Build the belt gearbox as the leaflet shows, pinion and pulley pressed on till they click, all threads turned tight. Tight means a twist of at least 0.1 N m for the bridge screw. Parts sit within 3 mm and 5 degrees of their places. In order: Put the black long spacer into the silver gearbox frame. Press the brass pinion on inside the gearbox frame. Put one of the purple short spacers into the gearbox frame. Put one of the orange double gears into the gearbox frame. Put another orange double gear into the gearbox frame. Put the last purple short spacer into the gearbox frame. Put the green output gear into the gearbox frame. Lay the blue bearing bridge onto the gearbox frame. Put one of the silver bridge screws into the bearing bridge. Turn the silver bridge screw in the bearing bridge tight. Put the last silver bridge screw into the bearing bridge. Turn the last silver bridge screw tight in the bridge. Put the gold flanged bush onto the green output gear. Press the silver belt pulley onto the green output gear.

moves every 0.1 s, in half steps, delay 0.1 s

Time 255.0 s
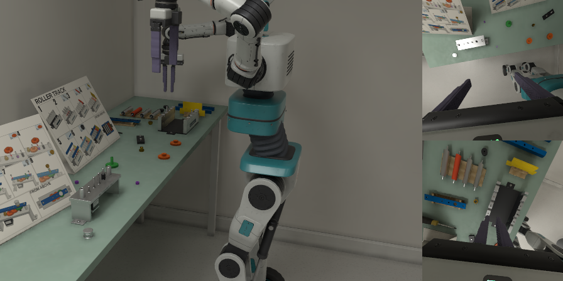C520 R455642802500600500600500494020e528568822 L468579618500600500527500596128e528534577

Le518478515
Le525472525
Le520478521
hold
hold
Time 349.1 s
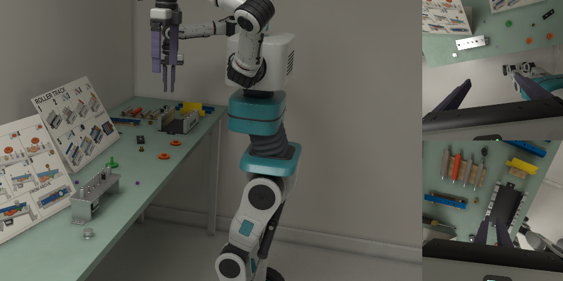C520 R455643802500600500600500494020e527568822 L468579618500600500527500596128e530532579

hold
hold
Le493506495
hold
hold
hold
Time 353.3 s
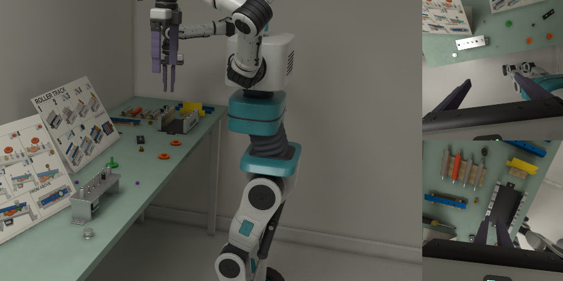C520 R455642802500600500600500494020e528568822 L469579618500600500527500596128e528534578

hold
Le495504496
hold
hold
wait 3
Le514484514
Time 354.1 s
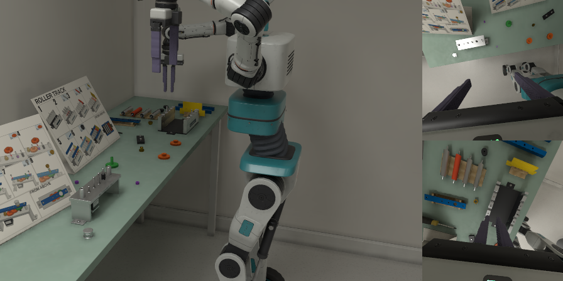C520 R455642802500600500600500494020e527568822 L469579618500600500527500596128e528534577

Le527470525
Le524474522
hold
hold
hold
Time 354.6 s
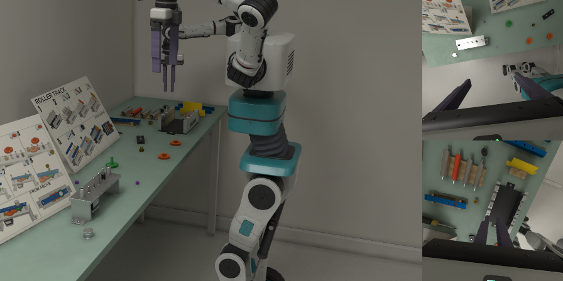C520 R455642802500600500600500494020e528568822 L469579618500600500527500596128e532529581

hold
hold
Le494508493
hold
hold
hold
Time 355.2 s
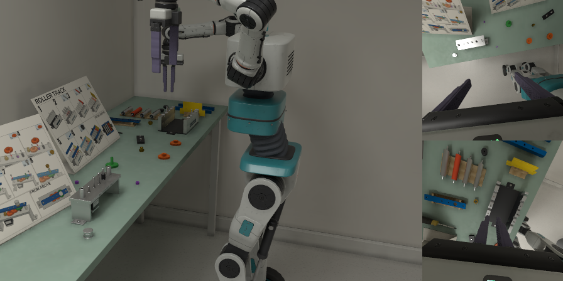C520 R455642802500600500600500494020e528568822 L468579618500600500527500596128e531530581

hold
hold
Le492508493
hold
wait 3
Le495504496
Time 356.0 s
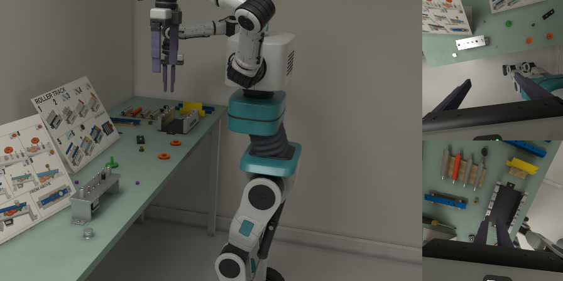C520 R455642802500600500600500494020e527568822 L469579618500600500527500596128e530531580

hold
Le493506495
hold
hold
hold
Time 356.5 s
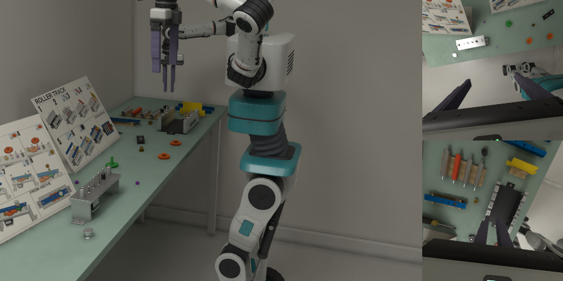C520 R455642802500600500600500494020e527568822 L468579618500600500527500596128e529533579

hold
Le495506496
hold
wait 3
Le495504496
hold
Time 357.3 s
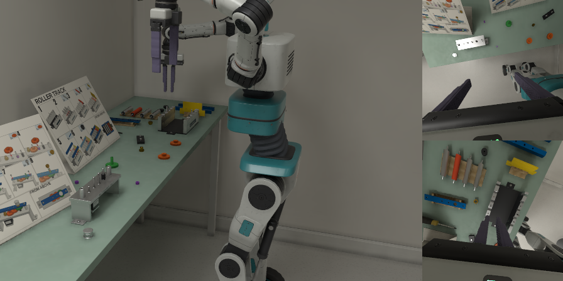C520 R455642802500600500600500494020e528568822 L469579618500600500527500596128e529533578

hold
hold
hold
hold
Le513486511
Le525472525
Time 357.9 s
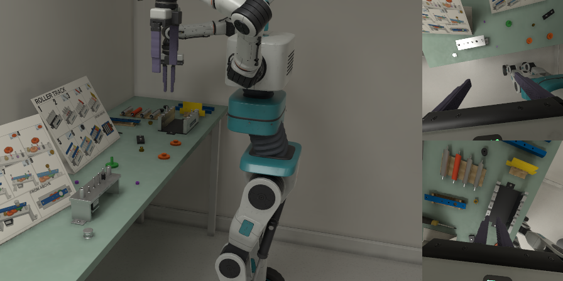C520 R455642802500600500600500494020e527568822 L468579618500600500527500596128e528534577

Le523474524
hold
hold
hold
hold
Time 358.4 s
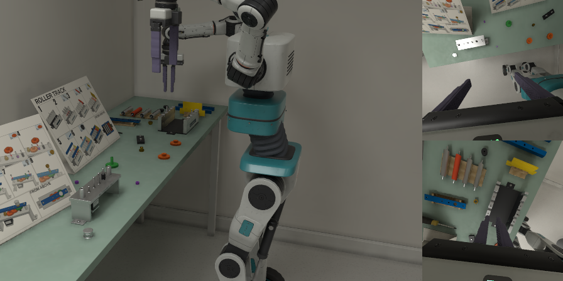C520 R455642802500600500600500494020e528568822 L468579617500600500527500596128e532529581

hold
hold
Le496506494
hold
hold
hold
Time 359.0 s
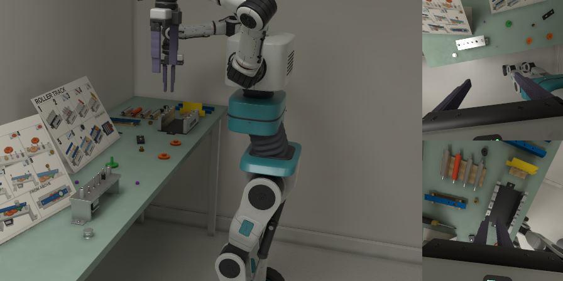C520 R455642802500600500600500494020e528568822 L468579617500600500527500596128e531530581

Le494508493
hold
hold
hold
hold
Le494506493
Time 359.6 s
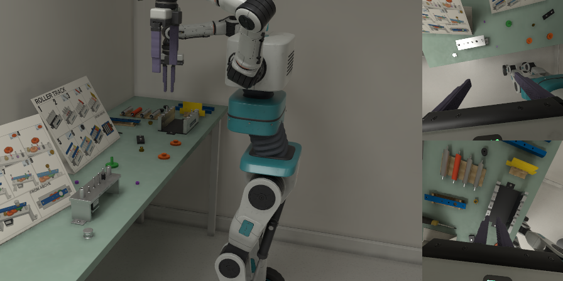C520 R455642802500600500600500494020e527568822 L469579618500600500527500596128e531531580

hold
Le494508493
hold
hold
hold
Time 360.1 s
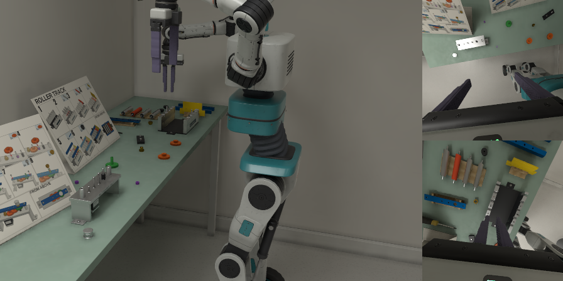C520 R455642802500600500600500494020e527568822 L468579618500600500527500596128e529533578

hold
hold
Le493506495
hold
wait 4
Le495506496
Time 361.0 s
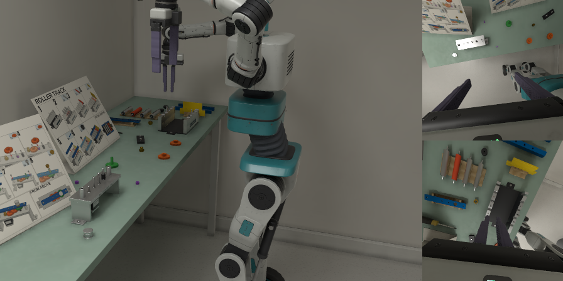C520 R455642802500600500600500494020e527568822 L469579618500600500527500596128e528533578

hold
hold
hold
hold
Le513484511
Le525470525
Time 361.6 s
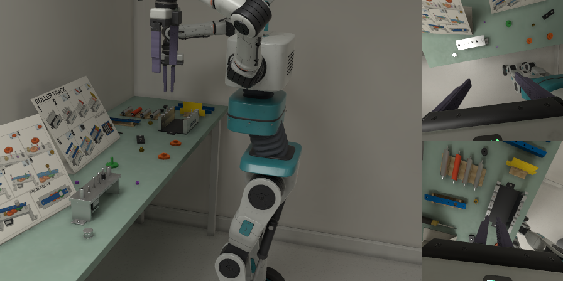C520 R455642802500600500600500494020e528568822 L468579618500600500527500596128e528534577

Le523474524
hold
hold
hold
hold
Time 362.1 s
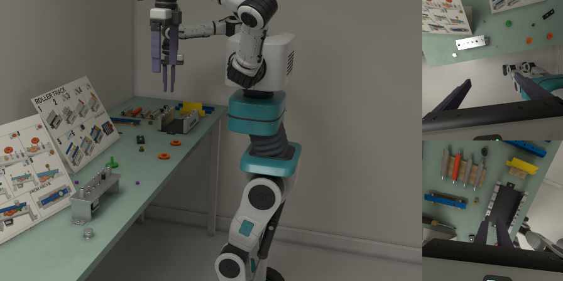C520 R455642802500600500600500494020e528568822 L468579617500600500527500596128e532529581

hold
Le494506493
hold
hold
hold
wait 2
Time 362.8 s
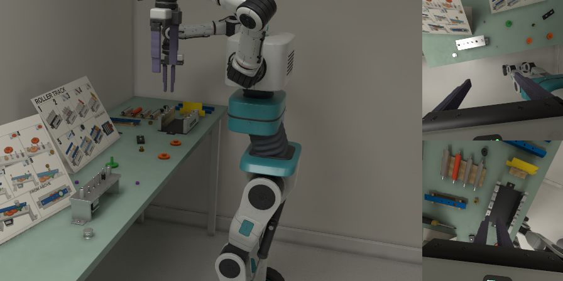C520 R455642802500600500600500494020e527568822 L468579618500600500527500596128e531530580

Le494508493
hold
hold
hold
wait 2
Le492508493
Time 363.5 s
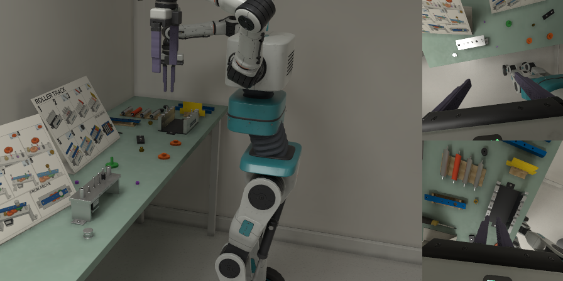C520 R455642802500600500600500494020e528568822 L469579618500600500527500596128e530531580

hold
hold
hold
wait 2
Le493508495
hold
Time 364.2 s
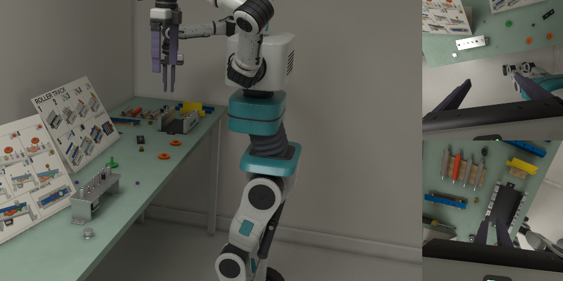C520 R455642802500600500600500494020e527568822 L468579618500600500527500596128e529532579

hold
hold
hold
hold
Le496506494
hold
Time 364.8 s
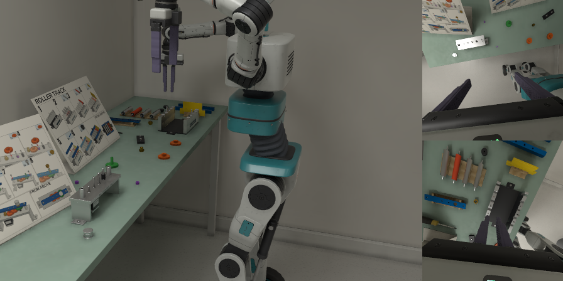C520 R455642802500600500600500494020e528568822 L468579618500600500527500596128e529533578

hold
hold
hold
Le505494504
Le515480517
Le525472525
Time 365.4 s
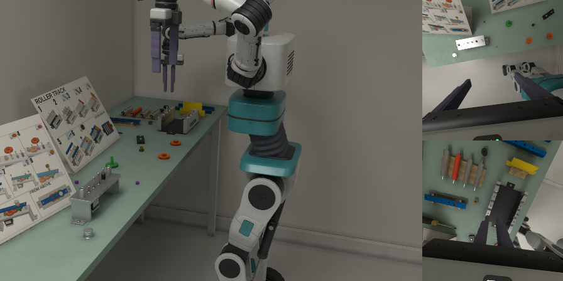C520 R455642802500600500600500494020e527568822 L468579617500600500527500596128e528534578

Le520478521
hold
hold
hold
hold
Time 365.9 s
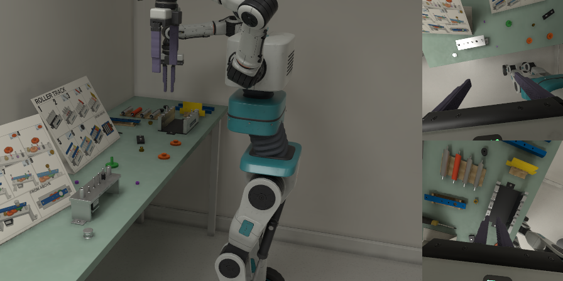C520 R455642802500600500600500494020e528568822 L468579617500600500527500596128e532529582

Le496506494
hold
hold
hold
hold
Le493506495
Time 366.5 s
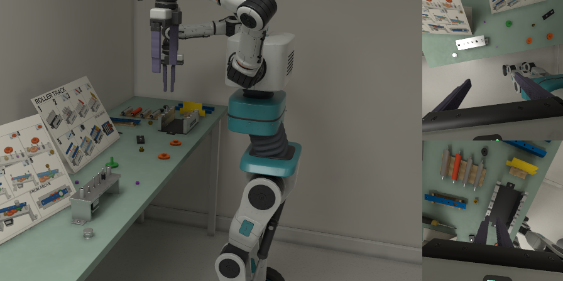C520 R455642802500600500600500494020e527568822 L468579618500600500527500596128e531530581

hold
Le494508493
hold
hold
hold
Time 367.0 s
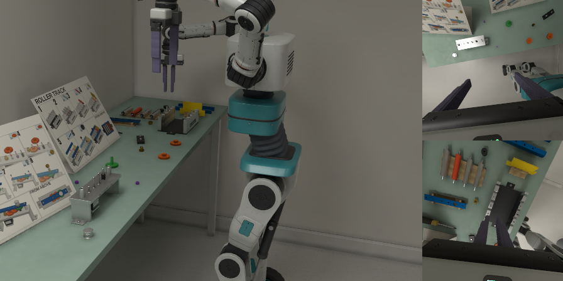C520 R455642802500600500600500494020e528568822 L469579618500600500527500596128e530532579

hold
Le492506493
hold
hold
hold
hold
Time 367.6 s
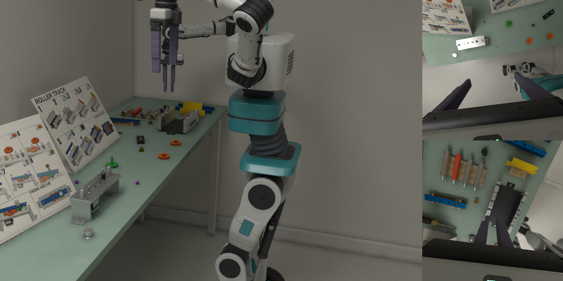C520 R455642802500600500600500494020e527568822 L468579618500600500527500596128e529532579

hold
hold
Le493508495
hold
hold
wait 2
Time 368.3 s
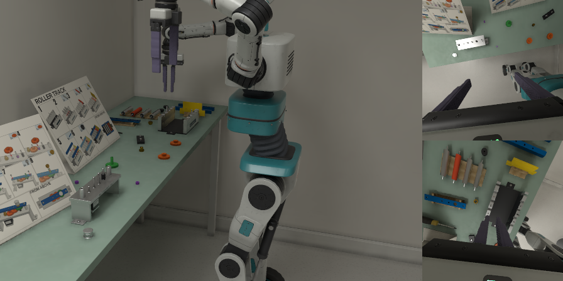C520 R455642802500600500600500494020e527568822 L469579618500600500527500596128e528533578

hold
Le495506496
hold
hold
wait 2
Le505494504
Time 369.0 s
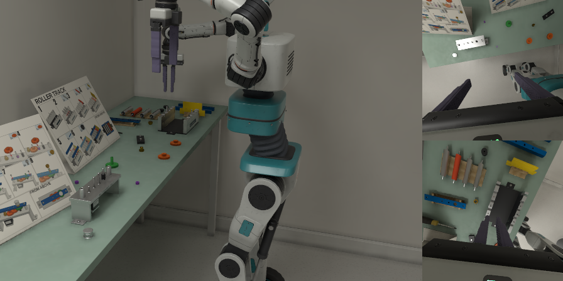C520 R455642802500600500600500494020e528568822 L468579618500600500527500596128e528534577

Le516480515
Le525472525
Le520478521
hold
hold
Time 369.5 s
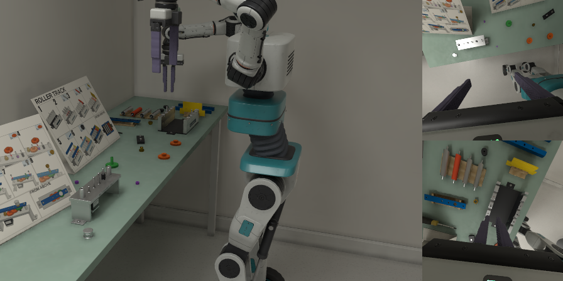C520 R455643802500600500600500494020e528568822 L469579618500600500527500596128e532530581

hold
hold
hold
Le494508493
hold
hold
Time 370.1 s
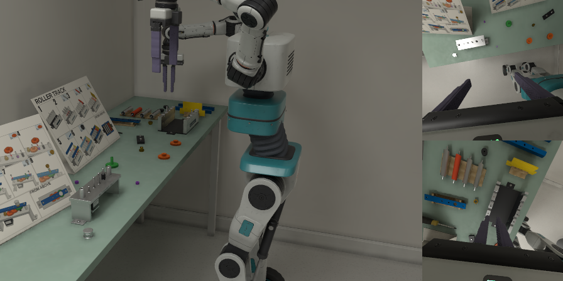C520 R455642802500600500600500494020e528568822 L469579618500600500527500596128e531530581

hold
hold
hold
Le492508493
hold
hold
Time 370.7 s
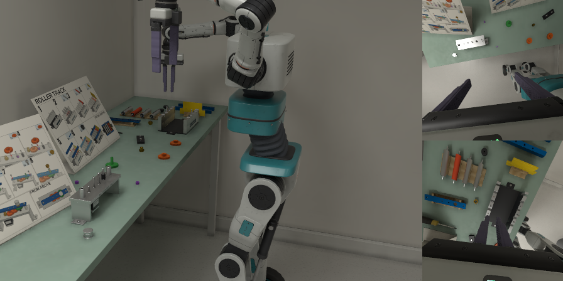C520 R455642802500600500600500494020e527568822 L469578618500600500527500596128e531531580

hold
hold
Le495504496
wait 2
Le495506496
hold
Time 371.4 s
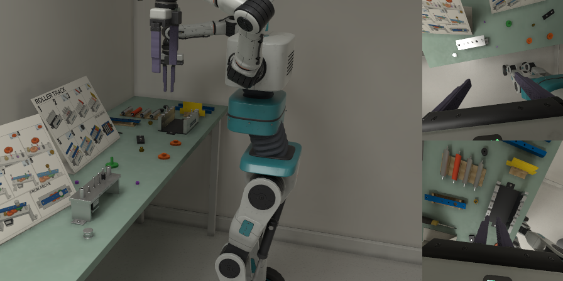C520 R455642802500600500600500494020e527568822 L468579617500600500527500596128e530532579

hold
hold
hold
hold
Le494506493
hold
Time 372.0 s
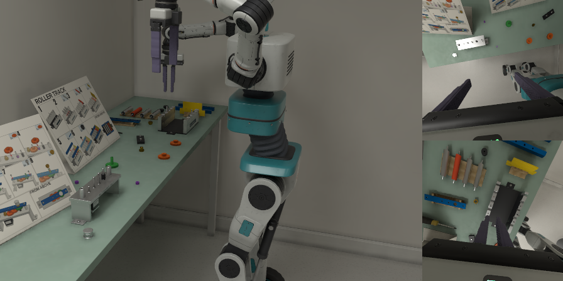C520 R455642802500600500600500494020e528568822 L468579618500600500527500596128e529533579

hold
hold
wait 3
Le495506496
hold
hold
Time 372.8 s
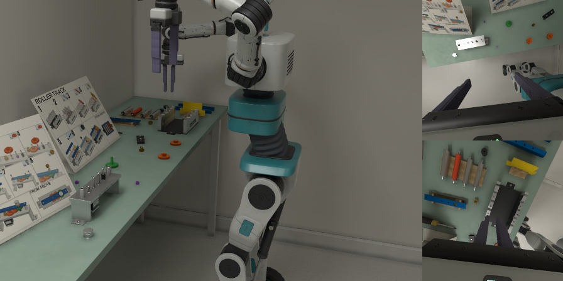C520 R455642802500600500600500494020e527568822 L469579618500600500527500596128e528534577

hold
hold
Le505494504
Le516482515
Le525472525
Le522476521
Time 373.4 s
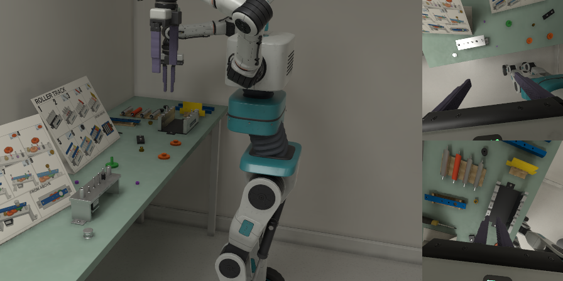C520 R455642802500600500600500494020e527568822 L468579617500600500527500596128e529532579

hold
hold
hold
hold
hold
Le494508493
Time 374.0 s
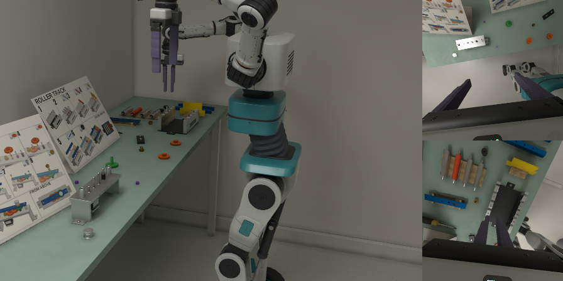C520 R455642802500600500600500494020e527568822 L468579618500600500527500596128e532529581

hold
hold
hold
hold
hold
Le492508493
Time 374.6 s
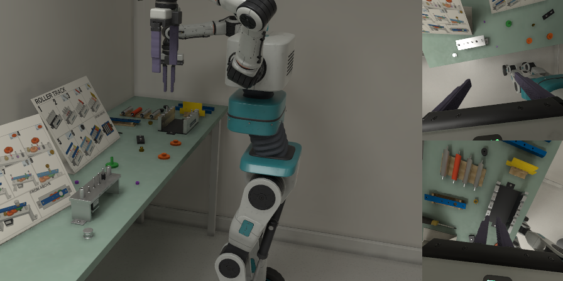C520 R455642802500600500600500494020e528568822 L468579618500600500527500596128e531530581

hold
hold
hold
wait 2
Le492508493
hold
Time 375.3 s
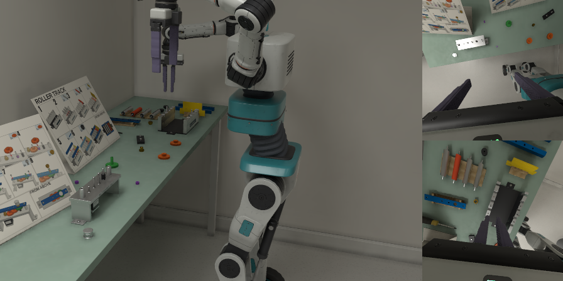C520 R455642802500600500600500494020e528568822 L469579618500600500527500596128e530531580

hold
hold
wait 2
Le493508495
hold
hold
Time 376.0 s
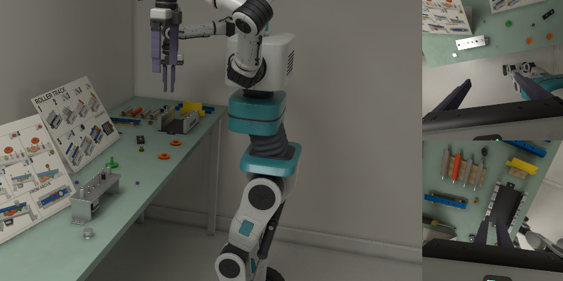C520 R455643802500600500600500494020e527568822 L469579618500600500527500596128e529533578

hold
hold
hold
Le495504496
hold
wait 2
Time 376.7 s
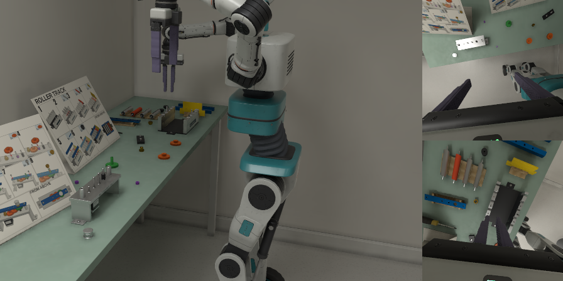C520 R455642802500600500600500494020e528568822 L468578618500600500527500596128e528534577

hold
Le513486511
Le525472525
Le523474524
hold
hold
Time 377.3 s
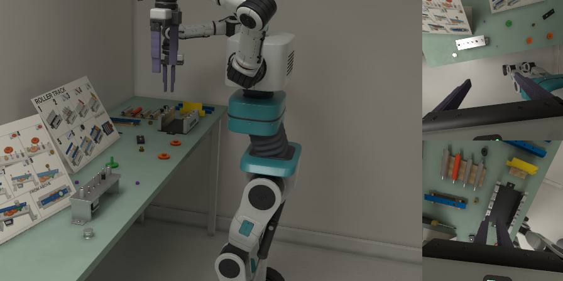C520 R455643802500600500600500494020e527568822 L469579618500600500527500596128e532530581

hold
hold
hold
Le494506493
hold
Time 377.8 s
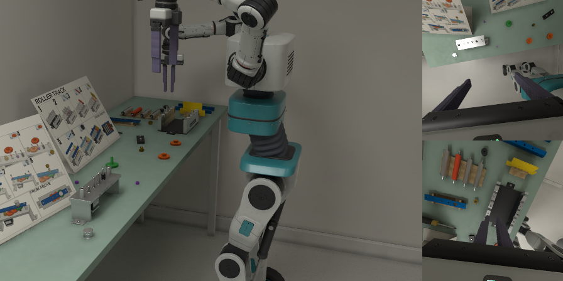C520 R455642802500600500600500494020e528568822 L469578618500600500527500596128e532529581

hold
hold
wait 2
Le494508493
hold
hold
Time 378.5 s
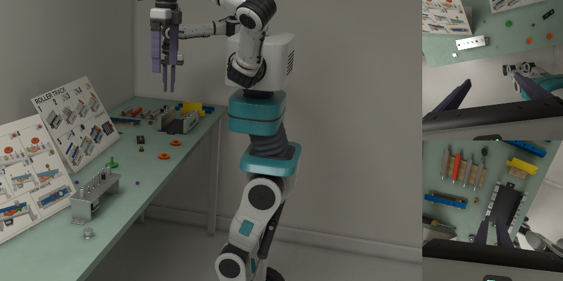C520 R455642802500600500600500494020e527568822 L469579618500600500527500596128e531531580

hold
hold
Le495506496
hold
Le494506493
hold
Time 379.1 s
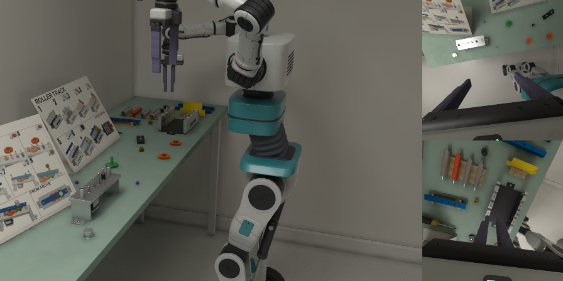C520 R455642802500600500600500494020e528569822 L468579618500600500527500596128e530532579

hold
hold
hold
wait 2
Le493508495
hold
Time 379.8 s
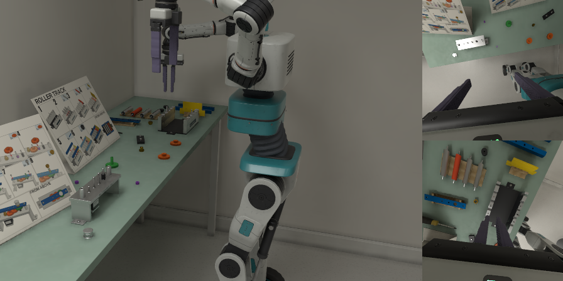C520 R455642802500600500600500494020e527568822 L469579618500600500527500596128e529533579

hold
hold
hold
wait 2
Le493506495
hold
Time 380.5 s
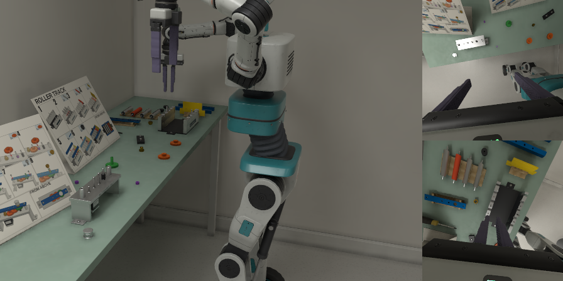C520 R455642802500600500600500494020e528568822 L469579618500600500527500596128e528534578

hold
hold
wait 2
Le513484511
Le527470525
Le525472525
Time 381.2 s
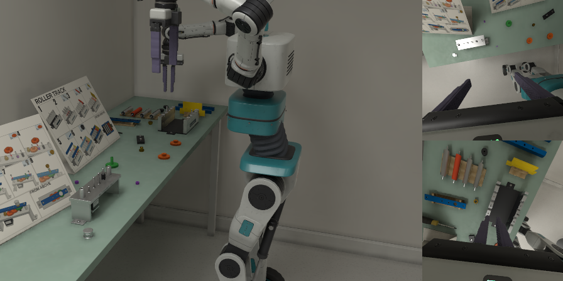C520 R455642802500600500600500494020e527568822 L468579617500600500527500596128e529533578

hold
hold
hold
hold
hold
hold
